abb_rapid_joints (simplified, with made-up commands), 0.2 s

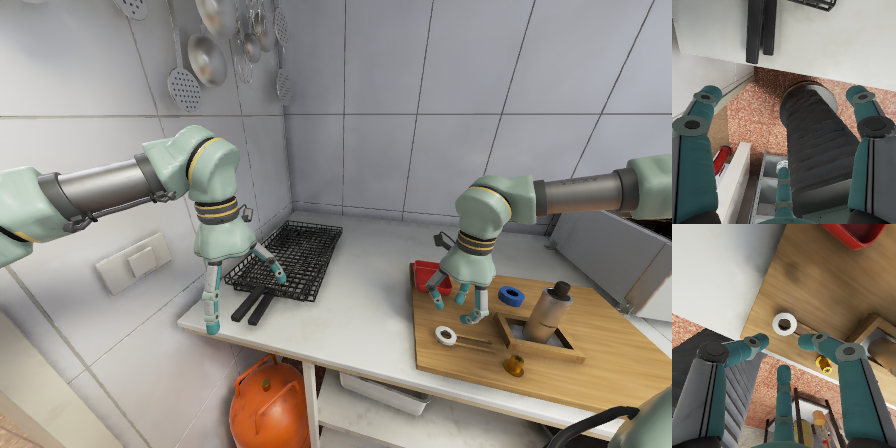R joints 0 121 -4 125 -89 83 -44, 320 -428 127, 0 0 -100, -65 -76 0, 40, tips 0 -28 147, 23 14 146, -25 15 147. L joints 111 9 -87 82 -113 122 -57, 482 -16 203, 0 0 -100, 0 -100 0, 142, tips 0 82 147, 71 -41 147, -71 -41 147. Torso joints 303. Base. Camera 108 -42 499, 81 -39 -44, -43 -90 0
T_ROB_R: MoveAbsJ [0.5,121.4,-3.8,124.5,-89.2,83.3,-44.1], v10, fine, tool0;
T_ROB_R: g_MoveTo 40.4;
T_ROB_R: Set_thumb [0.0,-28.1,146.5];
T_ROB_R: Set_index [23.5,13.5,146.2];
T_ROB_R: Set_middle [-25.5,14.5,146.6];
T_ROB_L: MoveAbsJ [110.8,8.9,-86.9,82.1,-112.7,122.4,-57.0], v10, fine, tool0;
T_ROB_L: g_MoveTo 142.1;
T_ROB_L: Set_thumb [0.0,82.0,146.6];
T_ROB_L: Set_index [71.1,-41.1,146.5];
T_ROB_L: Set_middle [-71.1,-41.1,146.5];
Set_torso [302.9];
Set_base [0.0,0.0,0.0];

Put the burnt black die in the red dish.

T_ROB_R: MoveAbsJ [6.8,126.2,-4.1,119.1,-83.5,91.1,-52.4], v300, fine, tool0;
T_ROB_R: g_MoveTo 36.1;
T_ROB_R: Set_thumb [0.0,-26.3,146.6];
T_ROB_R: Set_index [22.2,13.2,146.3];
T_ROB_R: Set_middle [-23.7,13.6,146.6];
Set_base [0.1,0.0,0.0];
